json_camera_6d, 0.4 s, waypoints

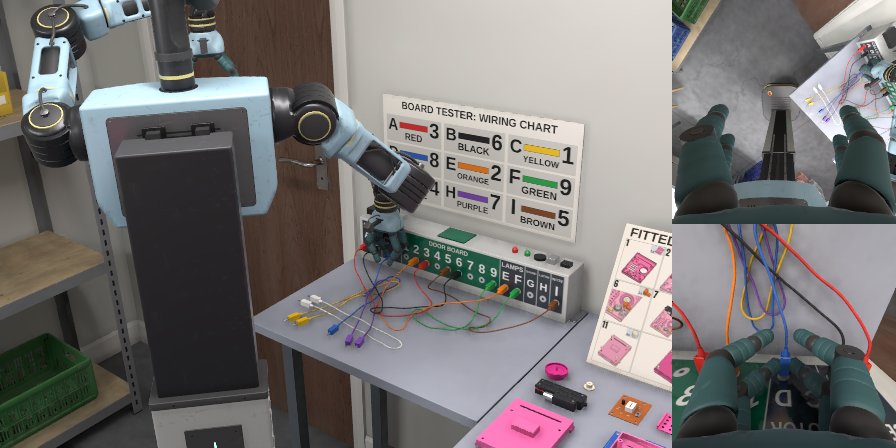R 133 84 1970, 5 91 41, -80 -21 56, 19, tips 19 -18 131, 19 18 131, -19 11 130, -19 -10 130. L -284 -303 1725, 5 91 40, 99 -9 8, 112, tips 19 66 131, 19 -66 131, -19 -66 131, -19 66 131. Base. Camera 936, -5 -91 -40
{"right": {"position": [0.133, 0.084, 1.970], "rotation": [-0.599, 0.355, -0.718, -0.799, -0.207, 0.565], "gripper": 0.019, "thumb": [0.019, -0.018, 0.131], "index": [0.019, 0.018, 0.131], "middle": [-0.019, 0.011, 0.130], "ring": [-0.019, -0.010, 0.130]}, "left": {"position": [-0.284, -0.303, 1.725], "rotation": [-0.108, -0.396, 0.912, 0.993, -0.092, 0.078], "gripper": 0.112, "thumb": [0.019, 0.066, 0.131], "index": [0.019, -0.066, 0.131], "middle": [-0.019, -0.066, 0.131], "ring": [-0.019, 0.066, 0.131]}, "base": [0.000, 0.000, 0.000]}

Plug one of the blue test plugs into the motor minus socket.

{"right": {"position": [0.144, 0.079, 1.981], "rotation": [-0.600, 0.358, -0.716, -0.798, -0.207, 0.565], "gripper": 0.019, "thumb": [0.019, -0.018, 0.131], "index": [0.019, 0.018, 0.131], "middle": [-0.019, -0.028, 0.101], "ring": [-0.019, 0.028, 0.101]}, "left": {"position": [-0.284, -0.302, 1.726], "rotation": [-0.108, -0.395, 0.912, 0.993, -0.091, 0.078], "gripper": 0.112, "thumb": [0.019, 0.066, 0.131], "index": [0.019, -0.066, 0.131], "middle": [-0.019, -0.066, 0.131], "ring": [-0.019, 0.066, 0.131]}, "base": [0.000, 0.000, 0.000]}
